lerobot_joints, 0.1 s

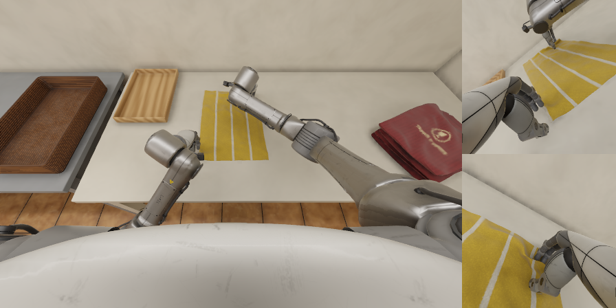R joints 51 13 -49 63 12 -74 71, 787 -76 17, 0 0 -100, 95 -31 0, 40, tips 14 23 134, 25 78 135, 6 79 135, -11 79 131. L joints 3 14 -36 137 -8 -100 33, 449 145 64, -1 0 -100, -100 8 1, 35, tips 14 -25 134, 25 -77 136, 7 -76 136, -11 -77 132. Torso joints 748. Base. Head 0 60. Camera 121 1 629, 49 0 -87, 0 -100 0
{"right_j1.pos": 51.0, "right_j2.pos": 12.6, "right_j3.pos": -49.4, "right_j4.pos": 62.8, "right_j5.pos": 11.6, "right_j6.pos": -74.2, "right_j7.pos": 70.9, "right_grip.pos": 38, "right_thumb_x.pos": 14.0, "right_thumb_y.pos": 23.0, "right_thumb_z.pos": 134.1, "right_index_x.pos": 24.8, "right_index_y.pos": 78.5, "right_index_z.pos": 135.4, "right_middle_x.pos": 6.3, "right_middle_y.pos": 79.0, "right_middle_z.pos": 135.1, "right_ring_x.pos": -11.2, "right_ring_y.pos": 79.1, "right_ring_z.pos": 131.2, "left_j1.pos": 3.0, "left_j2.pos": 14.1, "left_j3.pos": -35.7, "left_j4.pos": 136.7, "left_j5.pos": -7.7, "left_j6.pos": -99.8, "left_j7.pos": 32.7, "left_grip.pos": 34, "left_thumb_x.pos": 14.3, "left_thumb_y.pos": -25.0, "left_thumb_z.pos": 134.5, "left_index_x.pos": 24.8, "left_index_y.pos": -76.7, "left_index_z.pos": 135.8, "left_middle_x.pos": 6.5, "left_middle_y.pos": -76.1, "left_middle_z.pos": 135.9, "left_ring_x.pos": -11.2, "left_ring_y.pos": -76.9, "left_ring_z.pos": 131.6, "t1.pos": 748.3, "forward.pos": 0.0, "left.pos": 0.0, "turn_left.pos": 0.0, "pan.pos": 0.1, "tilt.pos": 60.3}

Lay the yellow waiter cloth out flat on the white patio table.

{"right_j1.pos": 51.4, "right_j2.pos": 12.9, "right_j3.pos": -48.7, "right_j4.pos": 64.3, "right_j5.pos": 11.9, "right_j6.pos": -75.8, "right_j7.pos": 70.4, "right_grip.pos": 38, "right_thumb_x.pos": 13.6, "right_thumb_y.pos": 23.1, "right_thumb_z.pos": 134.1, "right_index_x.pos": 24.9, "right_index_y.pos": 78.4, "right_index_z.pos": 135.4, "right_middle_x.pos": 6.8, "right_middle_y.pos": 79.0, "right_middle_z.pos": 135.1, "right_ring_x.pos": -11.1, "right_ring_y.pos": 79.2, "right_ring_z.pos": 131.2, "left_j1.pos": 2.9, "left_j2.pos": 14.1, "left_j3.pos": -35.7, "left_j4.pos": 136.7, "left_j5.pos": -7.7, "left_j6.pos": -99.9, "left_j7.pos": 32.7, "left_grip.pos": 34, "left_thumb_x.pos": 14.3, "left_thumb_y.pos": -25.0, "left_thumb_z.pos": 134.0, "left_index_x.pos": 24.7, "left_index_y.pos": -76.9, "left_index_z.pos": 135.8, "left_middle_x.pos": 6.5, "left_middle_y.pos": -75.8, "left_middle_z.pos": 135.2, "left_ring_x.pos": -11.2, "left_ring_y.pos": -77.3, "left_ring_z.pos": 131.9, "t1.pos": 748.4, "forward.pos": 0.0, "left.pos": 0.0, "turn_left.pos": 0.0, "pan.pos": 0.0, "tilt.pos": 60.3}
